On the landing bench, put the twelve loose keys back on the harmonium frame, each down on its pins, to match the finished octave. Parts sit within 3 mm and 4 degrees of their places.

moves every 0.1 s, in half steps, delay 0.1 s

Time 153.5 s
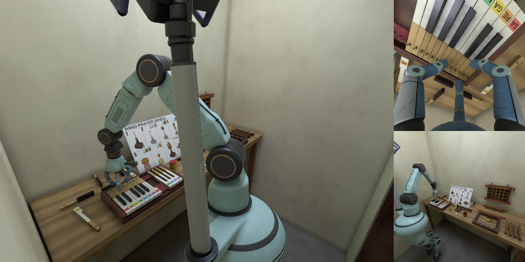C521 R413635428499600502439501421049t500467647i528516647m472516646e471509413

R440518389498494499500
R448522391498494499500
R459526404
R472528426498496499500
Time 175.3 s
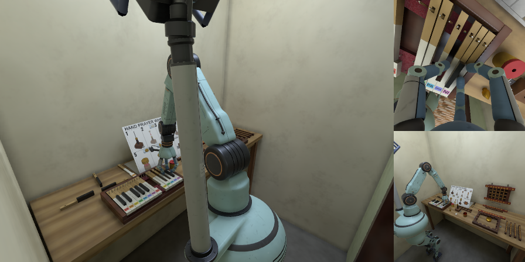C521 R465643473496600497567505574039t500468646i521515645m479515646e493506438

R500484500
R500484500m498501500
R500488500i501500500
R500494500
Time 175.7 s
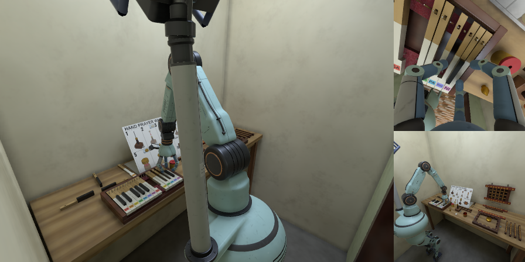C521 R465639473496600497567505574048t500467646i527516646m473516646e495504437

hold
hold
R490494497
R477488494
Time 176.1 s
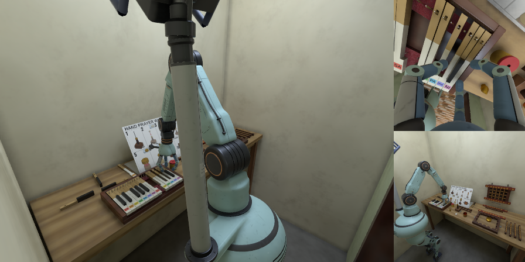C521 R465638473496600497567505574049t500467646i528516646m472517646e495503436

R451490489498498499500
R424496482
R398500477499496498500
R378502476499496498500
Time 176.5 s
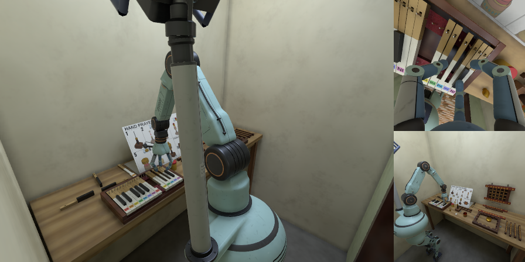C521 R455637470496600496566505575049t500467646i528516646m472517646e491504434

R373504479501496498500
R372506483501496498500
R373508494503496497500
R377510505505498495500
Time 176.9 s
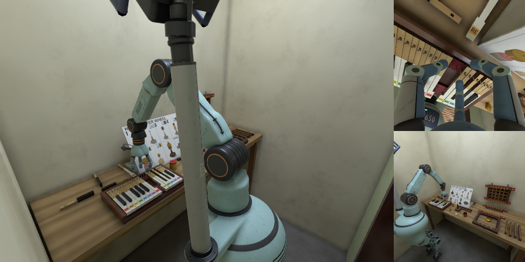C521 R428637465499600496564504577049t500467646i528516646m472517646e477513432

R387512522509498496500
R399514540512498495500
R425516565515500491500
R448518588517502490500
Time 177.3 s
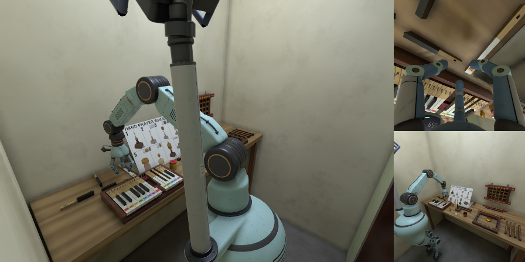C521 R403639469504600501563496578049t500467646i528516646m472517646e463529433

R474518592517502492500
R493516581514504493500
R502516554511502497500
R503518528507500498500
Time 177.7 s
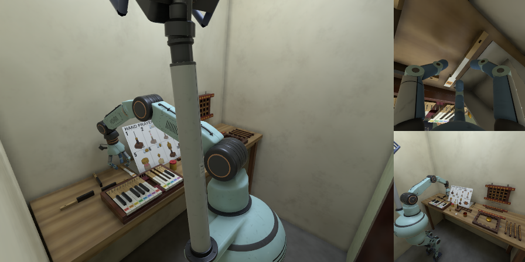C521 R396643488511599512564484575049t500467646i528516646m472517646e457547439

R501510511
R501504504
hold
hold
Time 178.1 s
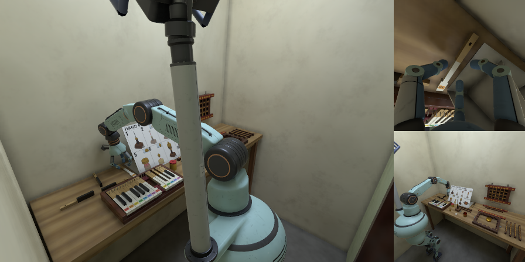C521 R396645491513598514563481575049t500467646i528516646m472517646e456551440

hold
R499514502t500504500i496498500m503497500
R498526506
R500532508500502500500t500504500m504498500
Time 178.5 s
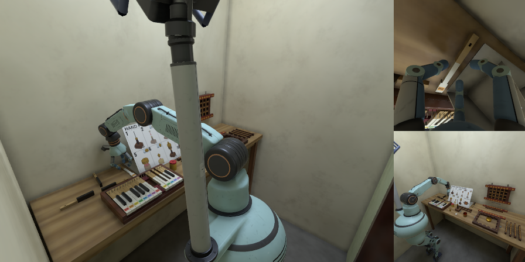C521 R396647492513598515563481575046t500469646i526515646m473516646e456552440

R502532507t500504500i496498500m504498500
R503524503t500504500i496498500m504498500
R502516501499500502500t500504500m504498500
R499508498495500505500t500504500i496498500m504498500
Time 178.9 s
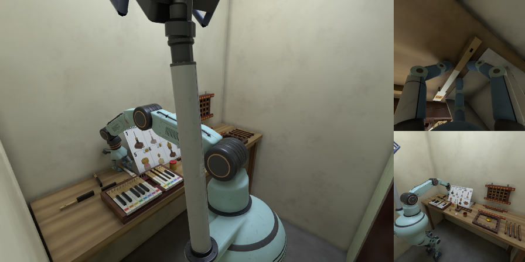C521 R396653493512598514564481574036t500474646i522513646m477513646e456556441

R497506495490500508500i497498500m504498500
R496504493489500510500t500503501i497498500m504498500
R494502492489500510500t500502501i496498500m504498500
Rt500502501i496498500m504497500
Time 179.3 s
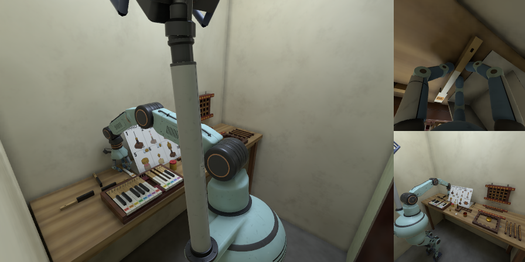C521 R395653492506600508565490575026t500480646i518511646m482511646e457555443

R499500498498500501500t500504500i496498500m504497500
Ri496498500m504497500
Rt500499500i496497500m504497500
Ri501500500m505496500
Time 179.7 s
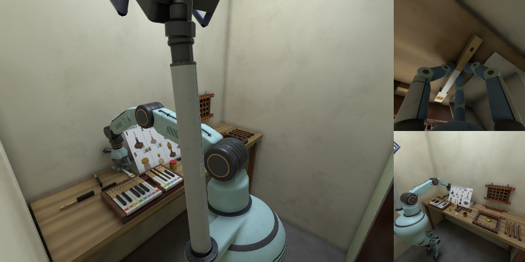C521 R395653491505600506565493576019t500482647i514509647m485510647e457555443

Rm505496499
Rm505496499
Ri501500500m506496499
R498500499
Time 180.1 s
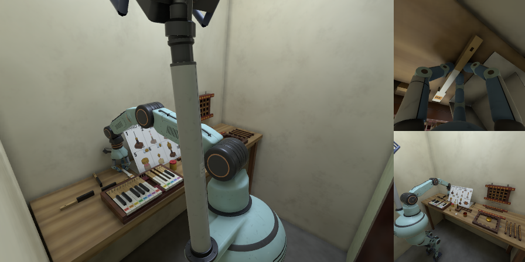C521 R395653491505600506565493576018t500480647i515509647m489507647e457555443

R498496499t500510496i488493494m511492493
R500486500t500520490i477487485m521486483
R500478500t500527484i471483477m527482474
R498476499i477485481m523482478
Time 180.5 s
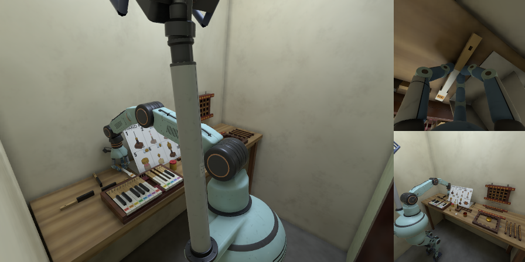C521 R395652491505600506565493576007t500481646i507506643m496506644e457554443

R498480499t500526485m524482477
Rt500525486
R501496498
hold
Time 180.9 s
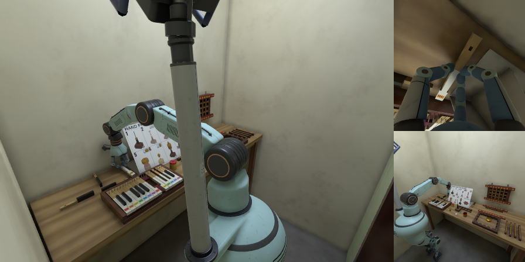C521 R394648491505600506565493576006t500482646i507506642m497506644e458552443

hold
R500488500
R499472496
R493458473499500502500
